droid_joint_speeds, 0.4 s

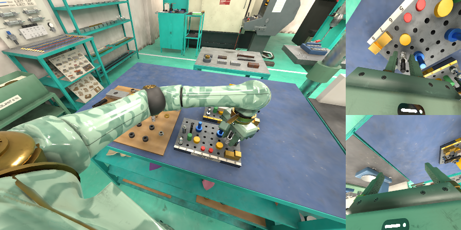R joints 133 63 -116 116 -121 82 -149, 533 -305 1059, 48 0 -88, 0 100 1, 110. L joints 82 9 -75 81 114 -123 74, 511 10 904, -1 0 -100, 60 80 -1, 31. Torso joints 285. Base. Camera 156 43 1323, 59 38 -71, 54 -84 0

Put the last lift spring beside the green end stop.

[0.00, 0.00, 0.00, 0.00, 0.00, 0.00, 0.00, 0.00, 0.07, 0.01, -0.01, 0.03, 0.09, -0.03, 0.05, 0.72, 0.000, 0.000, 0.000, 0.000]
